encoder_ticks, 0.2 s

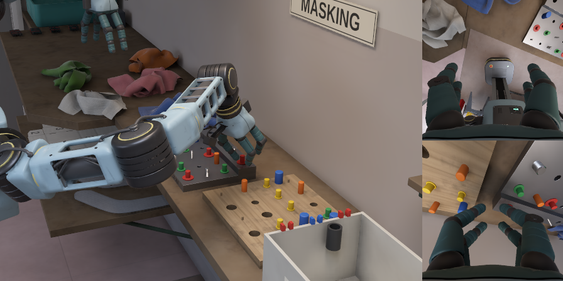R joints 126 64 -115 95 -85 73 116, 570 -342 81, 44 3 -90, -7 100 0, 21, tips 19 -19 132, 19 19 131, -19 18 131, -19 -18 131. L joints 148 5 -134 51 -27 106 -59, 486 103 271, 0 0 -100, 0 -100 0, 112, tips 19 66 131, 19 -66 131, -19 -66 131, -19 66 131. Torso joints 473. Base. Camera -342 -1242 667, 61 68 -40, 75 -67 0
3486,2772,737,3130,1079,2875,3368,21,19,-19,132,19,19,131,-19,18,131,-19,-18,131,3727,2106,521,2626,1740,3259,1380,112,19,66,131,19,-66,131,-19,-66,131,-19,66,131,473,0,0,2048

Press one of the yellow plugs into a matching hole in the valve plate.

3485,2830,739,3065,1063,2896,3310,21,19,-19,131,19,18,131,-19,18,131,-19,-18,131,3727,2106,521,2626,1740,3259,1380,112,19,66,131,19,-66,131,-19,-66,131,-19,66,131,473,0,0,2048
